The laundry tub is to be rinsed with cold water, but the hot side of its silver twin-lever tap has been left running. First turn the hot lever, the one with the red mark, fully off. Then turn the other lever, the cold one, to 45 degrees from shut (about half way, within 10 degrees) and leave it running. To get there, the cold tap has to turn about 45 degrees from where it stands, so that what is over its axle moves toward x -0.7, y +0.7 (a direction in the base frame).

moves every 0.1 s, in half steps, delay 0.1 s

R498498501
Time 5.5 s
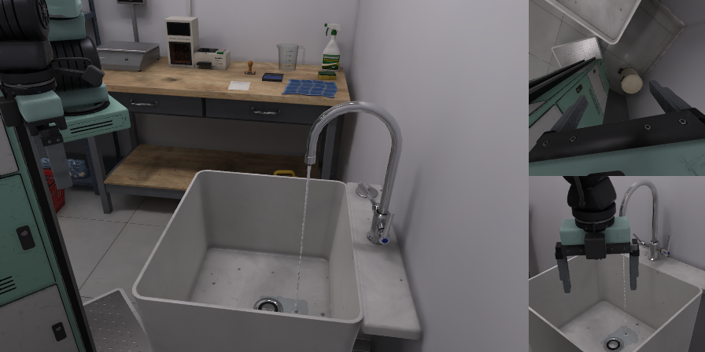C530 R421579384500600500562500422110e403468449

R509502505499502498500
R527510512499504498500
R553520525500510496500
R573528538502516495500
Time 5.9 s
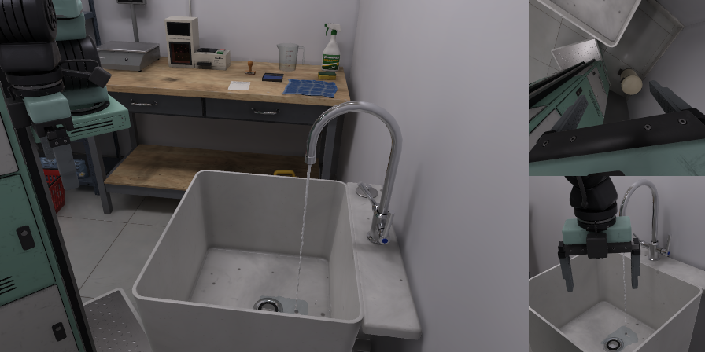C530 R426581386501600500560499420110e405468449

R587532549499526494500
R596534558498532496500
R594534565497538497500
R590534570497540497500
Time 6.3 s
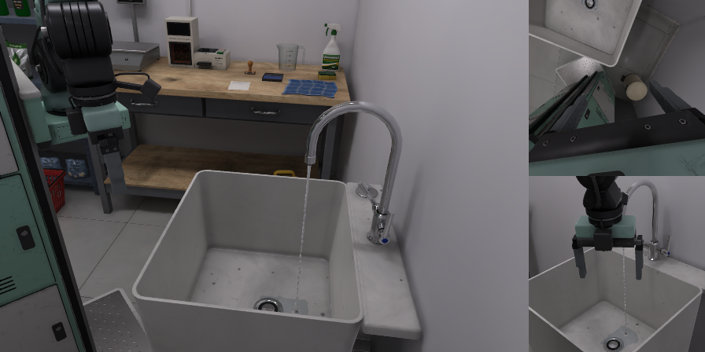C530 R444588396504600498542497409110e412469450

R586532576495540498500
R582530577493540499500
R579530581492538497500
R578530583491538495500
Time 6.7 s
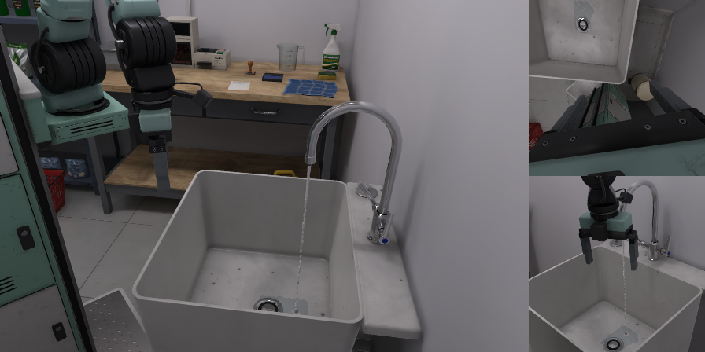C530 R461595411503600493516492402110e421471455

R577528584490534491500
R577528586488532488500
R576528589488530483500
R574526590489526481500
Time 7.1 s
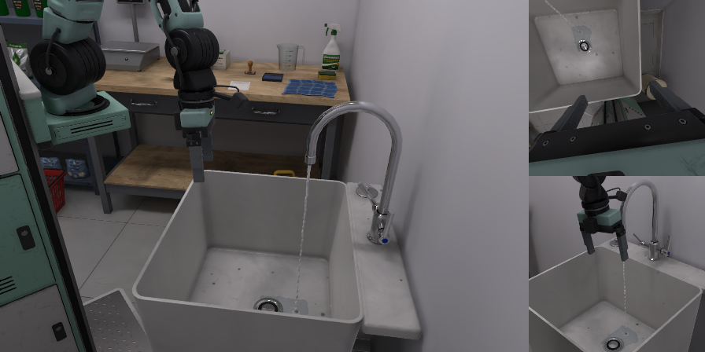C530 R477601427508598484494484401110e432474465

R574526590490524476500
R575526591488520473500
R574526590488516468500
R575524591490514463500
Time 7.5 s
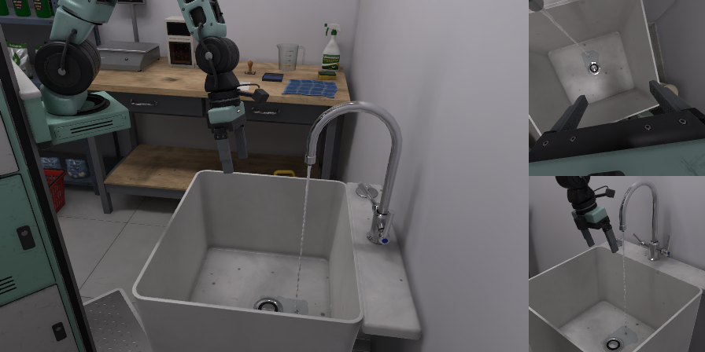C530 R492606444521594474477479405110e441479484

R574524588491512460500
R572524584493510459500
R570522580493508459500
R569522577495508459500
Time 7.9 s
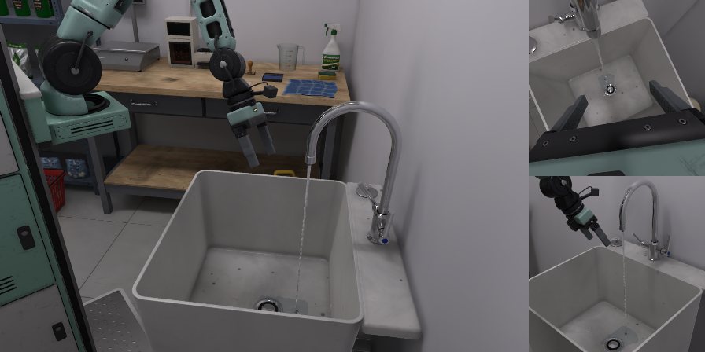C530 R507612461543584467464482408110e446489507

R570524574497508458500
R572526569497508458500
R578528568497508460500
R584534566500510461500
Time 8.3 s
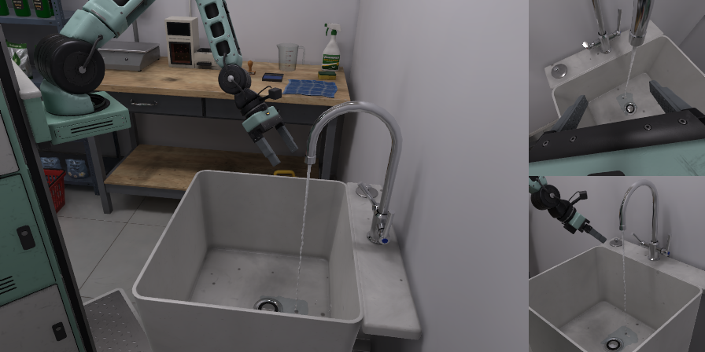C530 R522617475562568461455491411110e449506527

R582536553502510469500
R580540537501508478500
R565534519501506487500
R544524505500504491500
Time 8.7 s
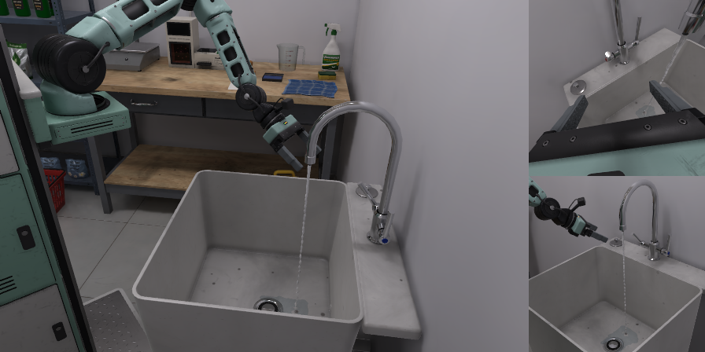C530 R538625482570557457449499414110e452526539

R524512500
hold
hold
hold
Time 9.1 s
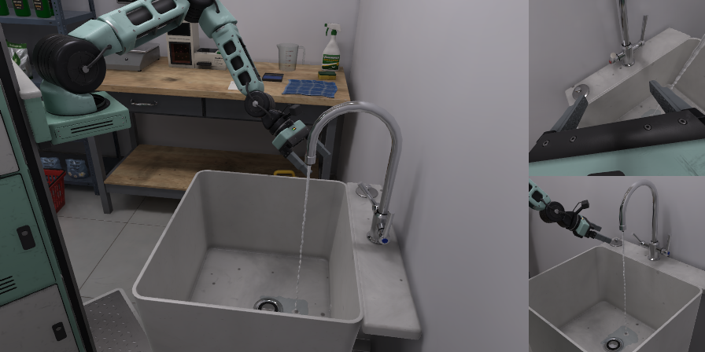C530 R542626483571556457448500415110e453530540

hold
hold
R495496498
hold
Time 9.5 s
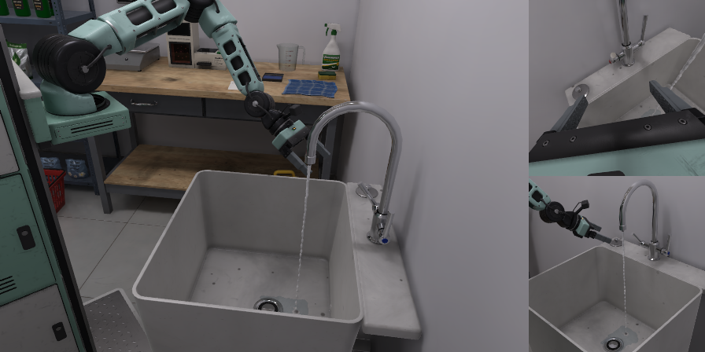C530 R542626483571556457448500415110e453530540

R495496498
hold
hold
R501498497499500498460
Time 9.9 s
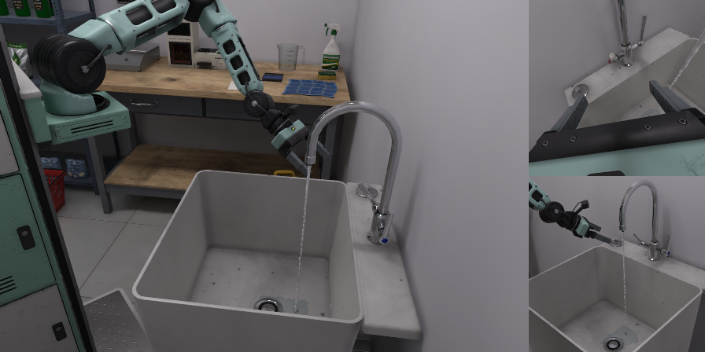C530 R541626482571556457448500415110e453529539

R512504493498500495460
R525510482496498486460
R539516474494496476500
R551518467492496466460
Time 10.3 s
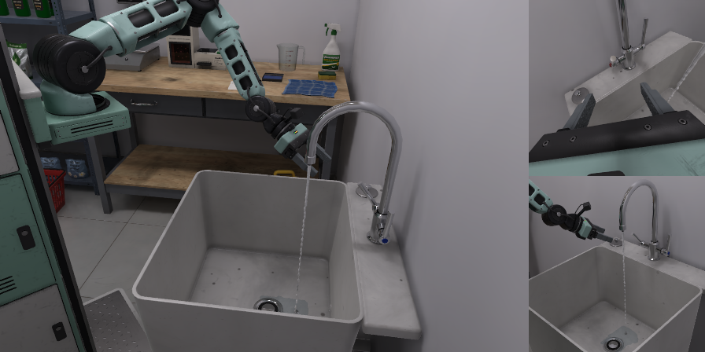C530 R546628479576549456449502414070e457535539

R560520463489496461470
R563518459489496459500
R562516462489494459500
R561512464489494461500
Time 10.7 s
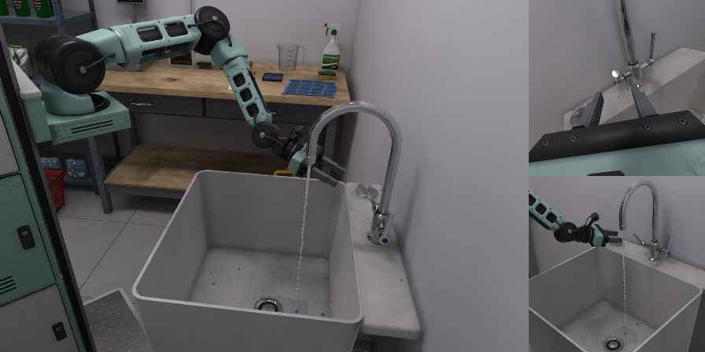C530 R558633472587524456453509412040e463557537

R554506469492496466500
R547502473493496475500
R539500479495498485500
R533498481496498491500
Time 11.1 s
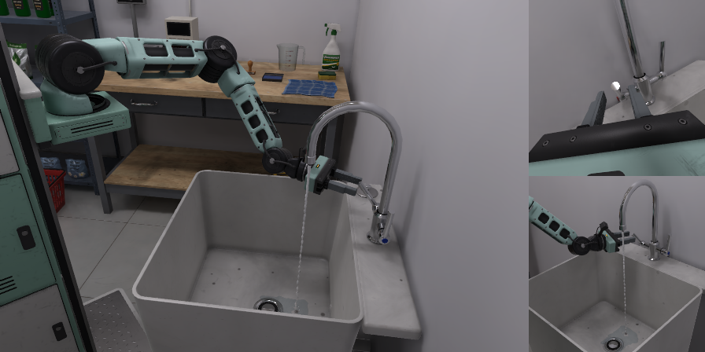C530 R568634467590507457457512411040e467569532

R525498487
R515498494500500500460
R505496498
R502496499
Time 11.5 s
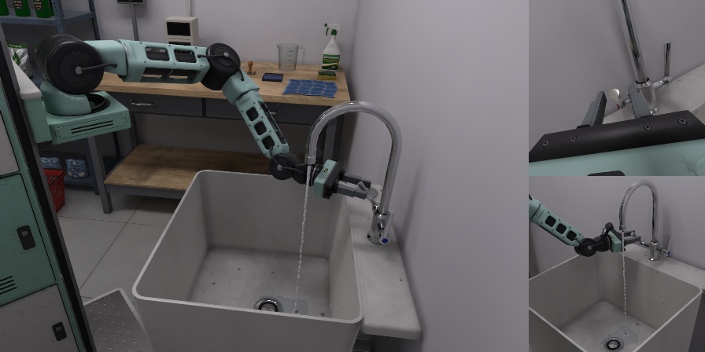C530 R573634464590504457457512410040e469573527

hold
hold
hold
hold
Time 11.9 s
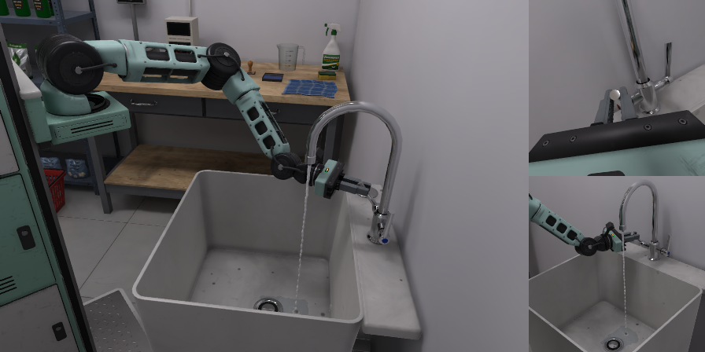C530 R573634464590505458457512410013e470573527

hold
hold
R499496498501500508500
R504494498501500517500
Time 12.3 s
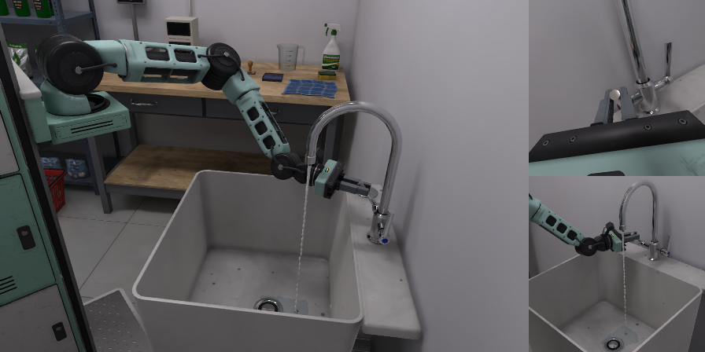C530 R573634464590506458457512410013e470572527

R510492498503500527500
R512492497503500531500e510450493
R514494496504500533500
R514494496502500534500
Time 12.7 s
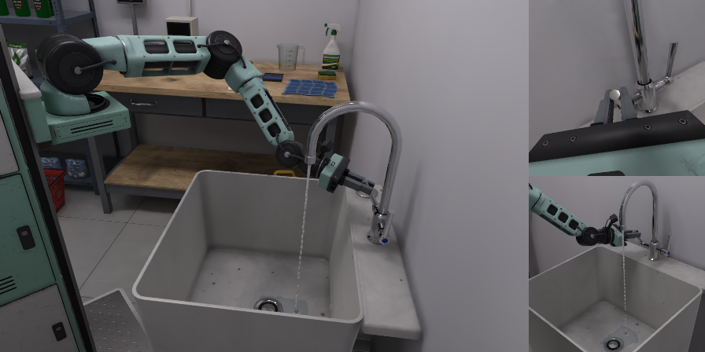C530 R576633464588524458456505410013e471562525

R514496498503500536500
R516498497503500536500
R516498497503500536500
R514500498503500536500
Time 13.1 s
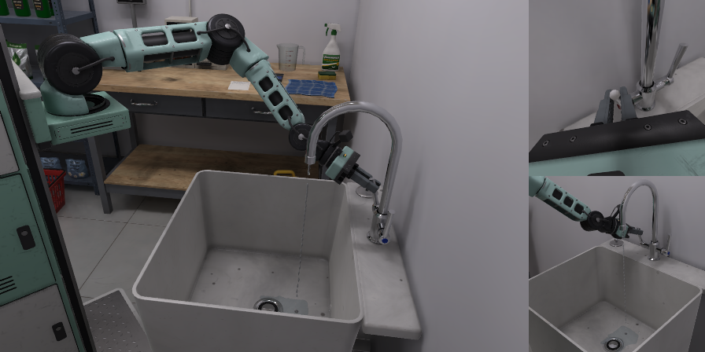C530 R579632464579546459456497410013e474551520

R514502496503500536500
R512502497502500534500
R510504498502500530500
R507504497500500524500
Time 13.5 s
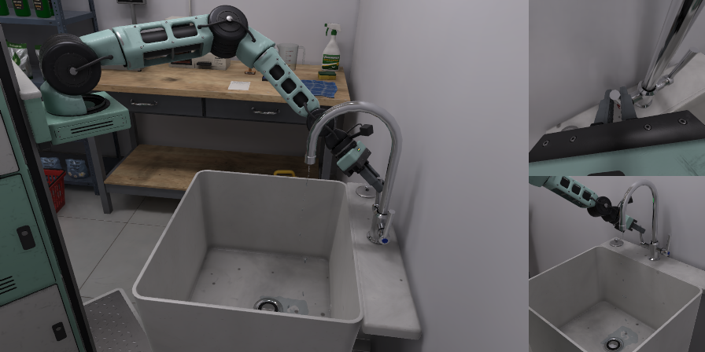C530 R582632463567563461457490410013e477547513

R504502498500500515500
hold
hold
hold
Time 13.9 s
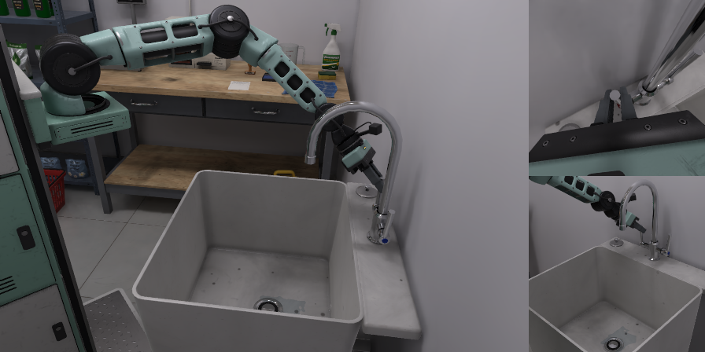C530 R582633463563567461457489410013e478547512

R499500498
R497498499498500501527
hold
hold
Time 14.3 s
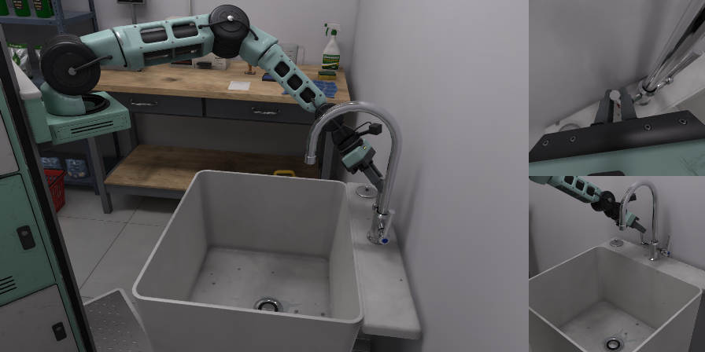C530 R582633463563567461457489410013e478547512

hold
hold
hold
R495496502
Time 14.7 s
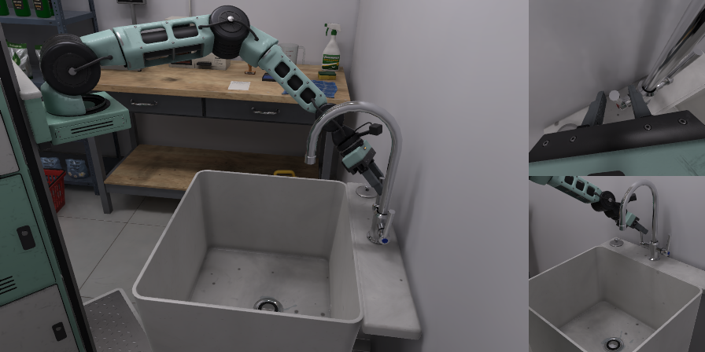C530 R582633463563568461457488410040e478547512

R480498509
R462498517
R436504528
R417510534
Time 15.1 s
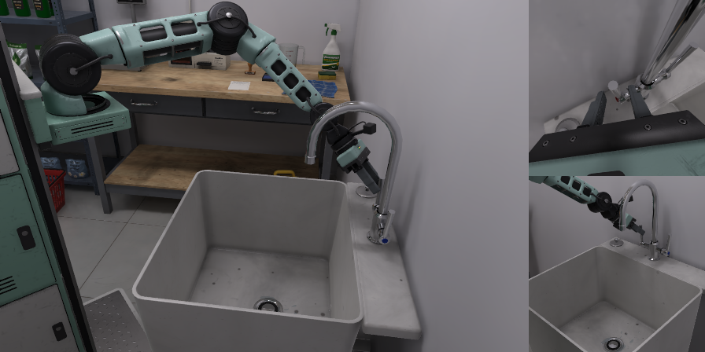C530 R576633466563567461457488410040e475543516

R401522533502498499500
R394528527502496499500
R393534515504492500500
R392540502504488500500
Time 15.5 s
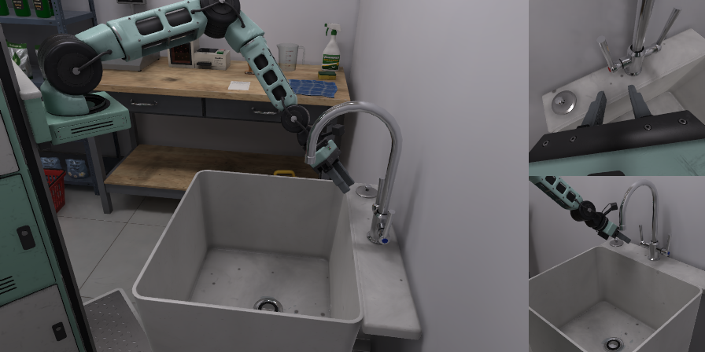C530 R556639472564568464460489409040e470534520

R397540480507484501500
R404540461509482500500
R416532439511482500500
R430528421511482500500
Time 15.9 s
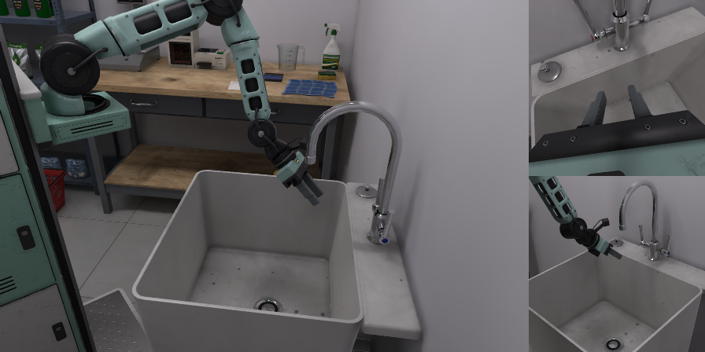C530 R537647465568569475471494405040e476527504

R453516407511482500500
R472506397510480498500
R497492390508480494500
R519482393509482491500
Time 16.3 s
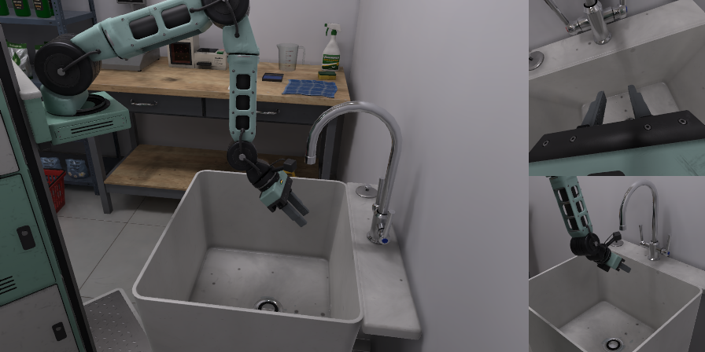C530 R531649446571569488483501401040e481527478

R544470406509482490500
R564460422508482488500e493498405
R582454444507482486500e492502427
R594452461506482484500e493508440
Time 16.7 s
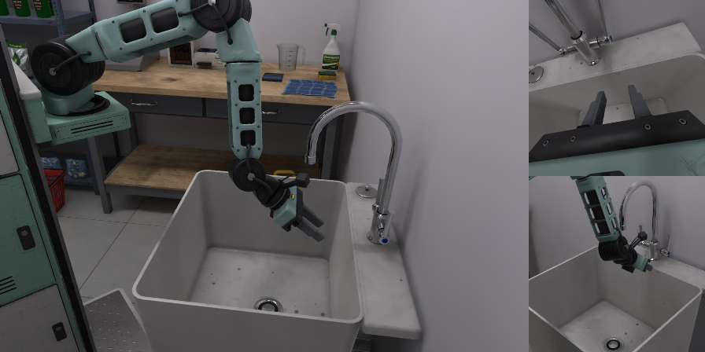C530 R543642430577563501496507400040e480527458

R603454481506482484500e497516453
R606458497507484486500
R602464508506488489500
R585474510504492494500
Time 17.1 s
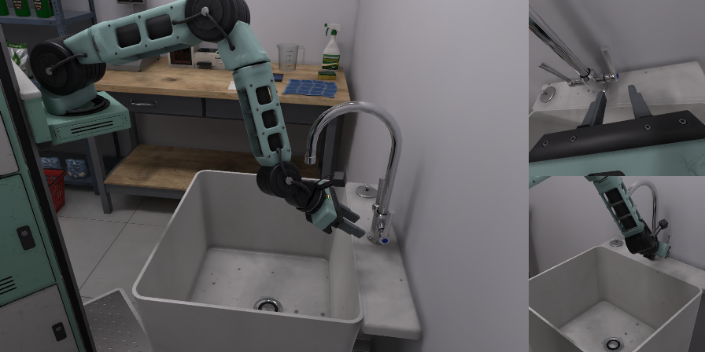C530 R564635428582556512507511401040e479531451

R570482511
R554488509499498498500
R539492509
R528494505499500498460
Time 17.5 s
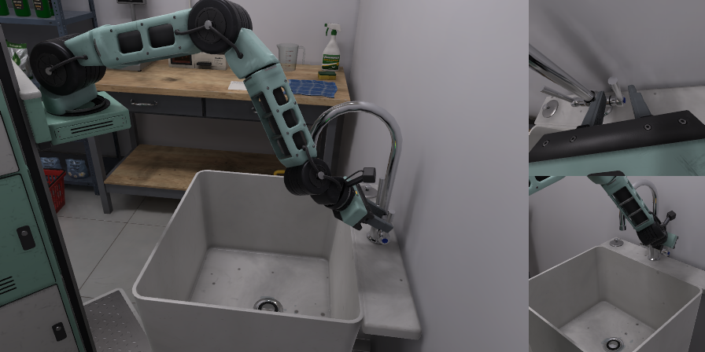C530 R576633429582555514509511401040e481535450

R517496503
R507498501
hold
hold
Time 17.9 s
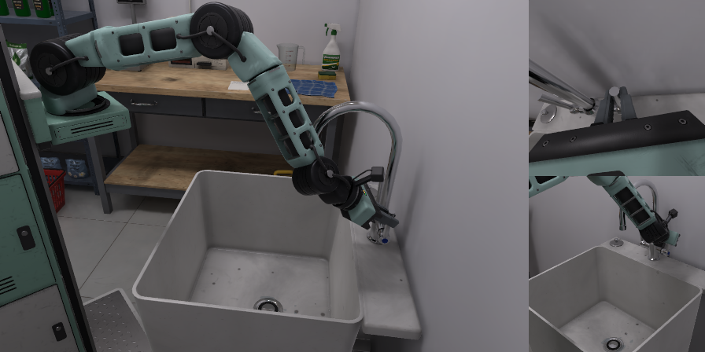C530 R579633429583555514509511401013e481537450

hold
hold
R495496504500498491500
R489496505500498480500
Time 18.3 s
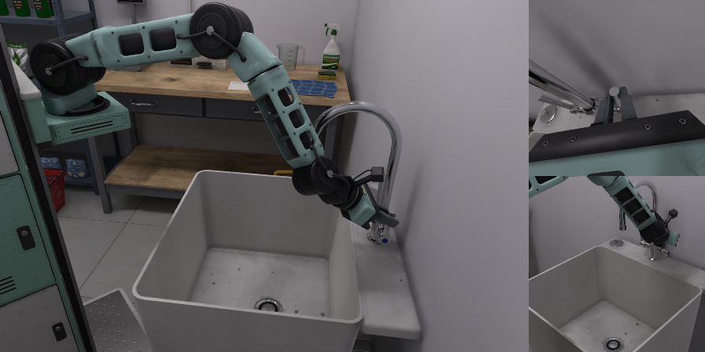C530 R578633429583554514510511401013e481537450

R485494505498500470500
R481494506498500466500
R481496506496500462500
R479496507496498460500
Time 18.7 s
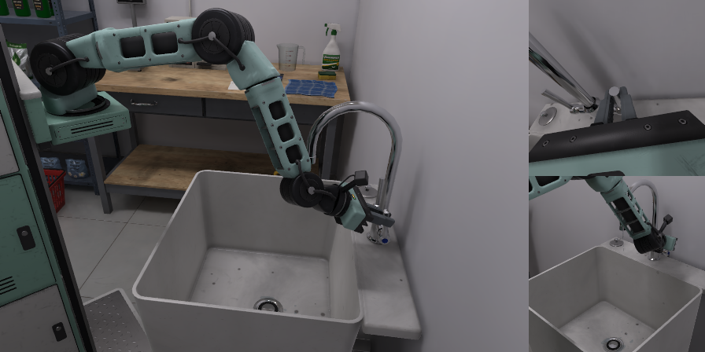C530 R576632429593535513511507401013e482541450

R478498505497498460500
R478498505497498458500
R478500505497500458500
R478500505497500460500
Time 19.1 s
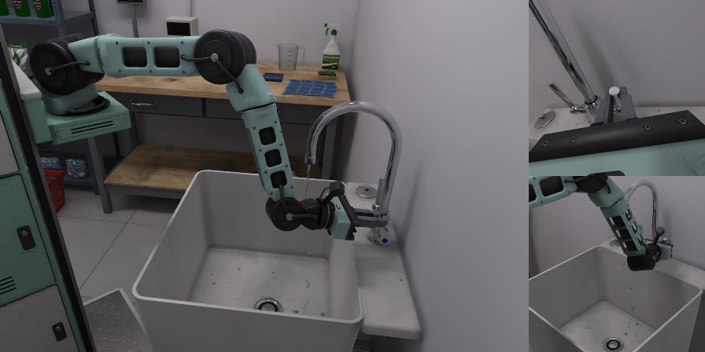C530 R572633430599510512512500401013e483551447

R478502505496500462500
R481502506495500463500
R481502506496500467500
R485502505496500471500
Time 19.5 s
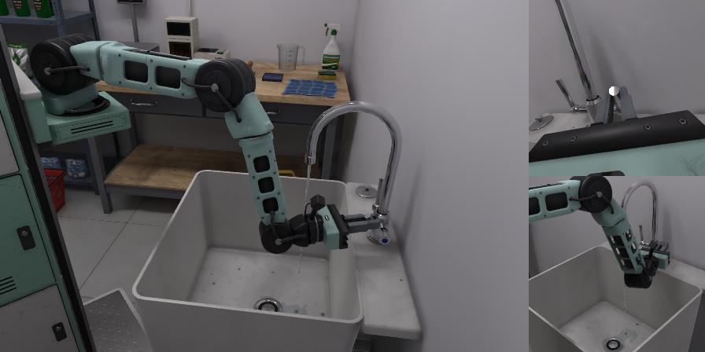C530 R569634430598487512512495401013e483564445

R488500503498500481500
hold
hold
R496496502499500498500
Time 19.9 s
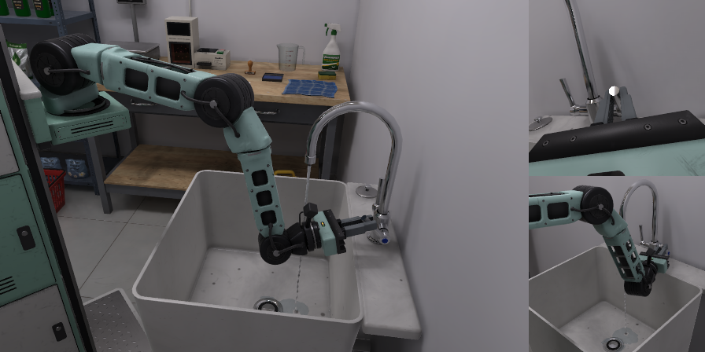C530 R568634430597480513512493401013e482569444

R496496502499500498527
hold
hold
hold
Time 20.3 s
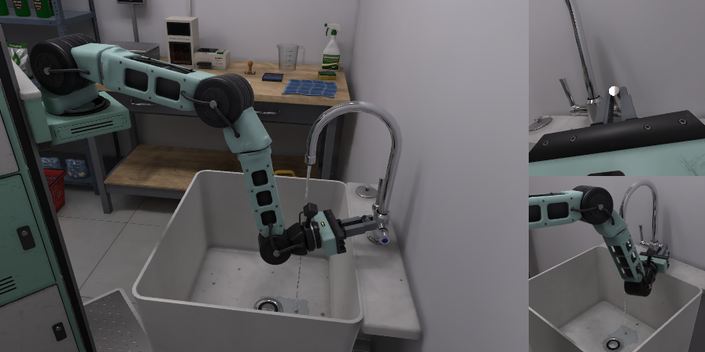C530 R568634430597480513512493401027e482569444

R498496501500500500500
hold
R496496500
R481500497
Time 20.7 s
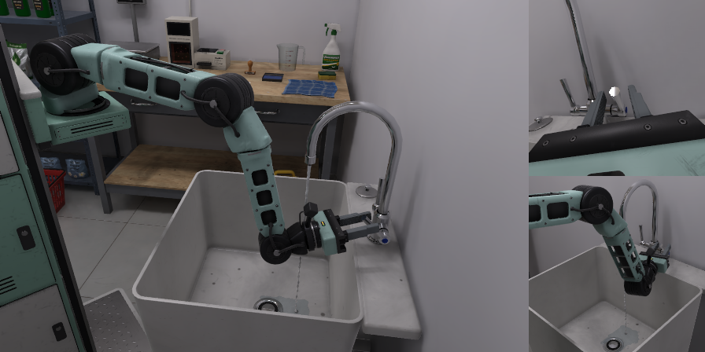C530 R568634431597480513512493401040e482568444

R464502494
R444504487501500508500
R429504483501500517500
R420496476502500525500
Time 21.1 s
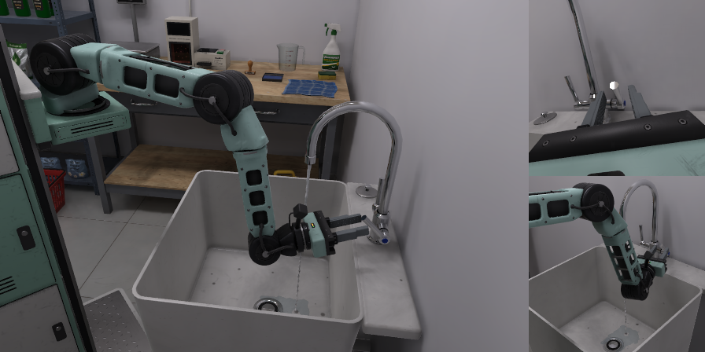C530 R559635428598485513512495401040e482564443

R415490472502500530500
R425480468502500530500
R439476470502500525500
R457478477503500516500
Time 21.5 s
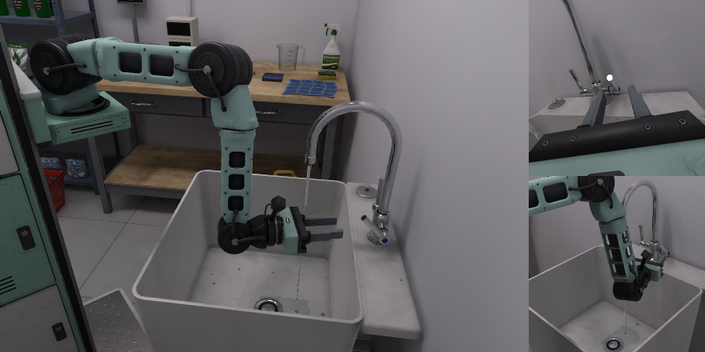C530 R544633423599503512512499401040e481549441

R470482482500498511500
R485490491501498506500
R494494496
hold
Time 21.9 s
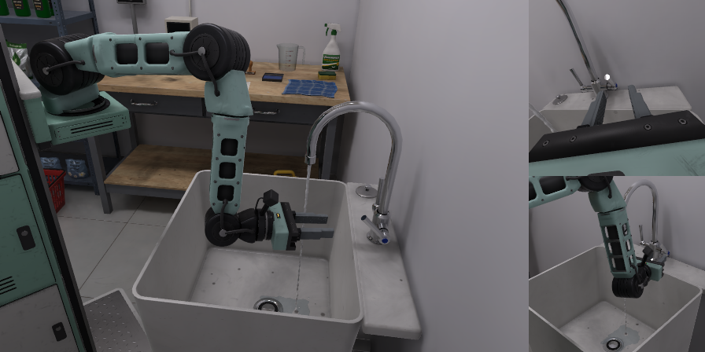C530 R541631421599509513513500401040e480545440

hold
hold
hold
R500498504
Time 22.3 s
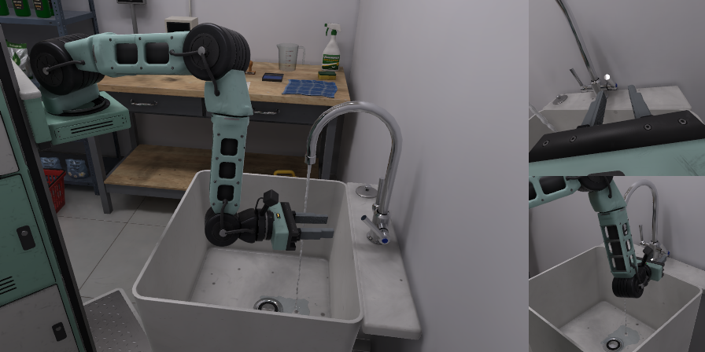C530 R541631421599509513513500401040e480545440

hold
hold
hold
hold
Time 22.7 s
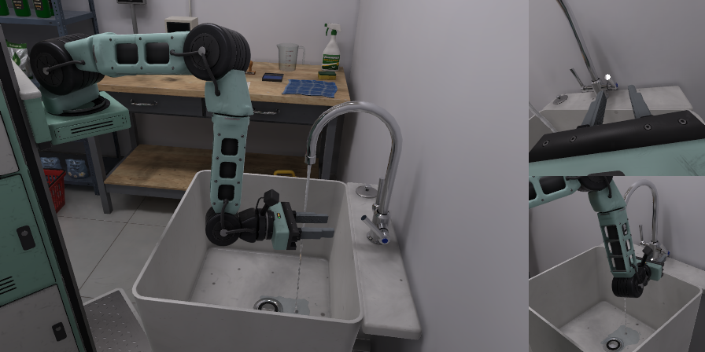C530 R541631421599509513513500401040e480545440

hold
hold
hold
hold
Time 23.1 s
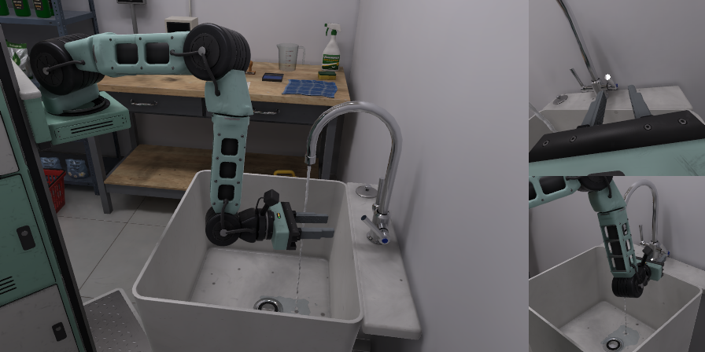C530 R541631421599509513513500401040e480545440

hold
hold
hold
hold
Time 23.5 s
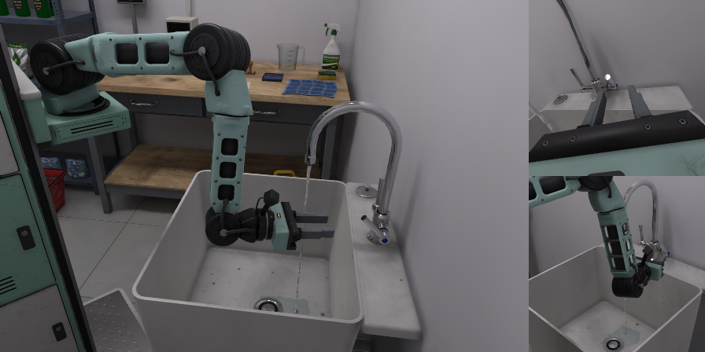C530 R541631421599509513513500401040e480545440

hold
hold
hold
hold
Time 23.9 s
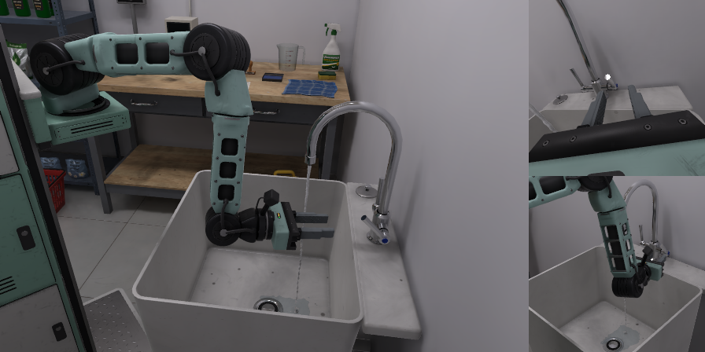C530 R541631421599509513513500401040e480545440

done
